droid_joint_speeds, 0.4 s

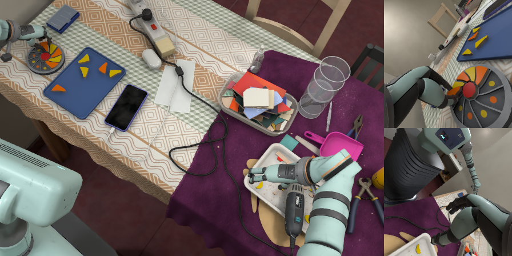R joints 102 70 -96 68 -61 104 40, 550 -275 171, 1 12 -99, -45 89 11, 61, tips 12 3 105, 18 76 105, 3 76 105. L joints 13 81 -11 80 120 -39 -34, 527 538 28, 21 0 -98, -92 35 -20, 6, tips 14 -26 105, 13 -52 106, 5 -37 57. Torso joints 167. Base. Camera 134 -292 1155, 38 23 -90, 63 -77 7

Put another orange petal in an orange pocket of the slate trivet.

[0.00, 0.00, 0.00, 0.00, 0.00, 0.00, 0.00, 0.24, 0.000, 0.000, 0.000, 0.000, 0.000, 0.000, 0.000, 0.000, 0.000, 0.03, -0.04, 0.03, -0.05, 0.06, -0.10, -0.09, 1.00, 0.000, 0.000, 0.000, 0.000, 0.000, 0.000, 0.000, 0.000, 0.000, 0.000, 0.000, 0.000, 0.000]
